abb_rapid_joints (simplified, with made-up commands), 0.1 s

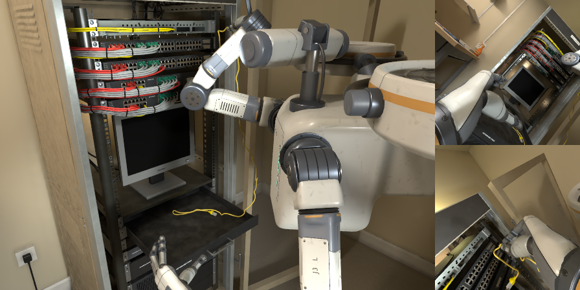R joints 98 4 -11 128 89 110 -150, 220 -361 745, 68 -70 -21, -68 -71 16, 0, tips 15 39 125, 17 52 126, 6 45 63, -10 43 56, -22 41 51. L joints -6 35 -26 82 -16 61 119, 336 75 216, -12 -99 10, -93 7 -37, 96, tips 15 12 123, 21 -106 124, 4 -106 125, -13 -107 122, -28 -104 102. Torso joints 598. Camera 209 699 765, 5 -93 -38, -100 -6 0
T_ROB_R: MoveAbsJ [97.7,4.3,-11.0,128.2,88.9,109.6,-150.3], v10, fine, tool0;
T_ROB_R: g_MoveTo 0.0;
T_ROB_R: Set_thumb [15.4,39.0,124.8];
T_ROB_R: Set_index [16.6,52.2,125.9];
T_ROB_R: Set_middle [6.3,44.9,62.7];
T_ROB_R: Set_ring [-10.1,42.6,55.7];
T_ROB_R: Set_little [-21.8,41.4,50.8];
T_ROB_L: MoveAbsJ [-6.2,35.0,-26.4,81.5,-16.1,61.3,118.8], v10, fine, tool0;
T_ROB_L: g_MoveTo 96.0;
T_ROB_L: Set_thumb [15.0,12.0,123.1];
T_ROB_L: Set_index [21.1,-105.6,124.2];
T_ROB_L: Set_middle [4.0,-106.2,125.3];
T_ROB_L: Set_ring [-12.6,-106.9,121.5];
T_ROB_L: Set_little [-28.1,-104.4,102.2];
Set_torso [598.2];

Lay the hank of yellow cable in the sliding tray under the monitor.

T_ROB_R: MoveAbsJ [92.3,-0.3,-15.2,128.3,85.0,110.6,-147.5], v300, fine, tool0;
T_ROB_R: g_MoveTo 0.2;
T_ROB_R: Set_thumb [18.5,66.3,112.2];
T_ROB_R: Set_index [22.0,23.9,111.5];
T_ROB_R: Set_middle [6.3,44.1,63.2];
T_ROB_R: Set_ring [-10.6,42.1,56.0];
T_ROB_R: Set_little [-21.1,40.5,51.6];
T_ROB_L: MoveAbsJ [-6.3,35.0,-26.4,81.6,-16.1,61.3,118.8], v10, fine, tool0;
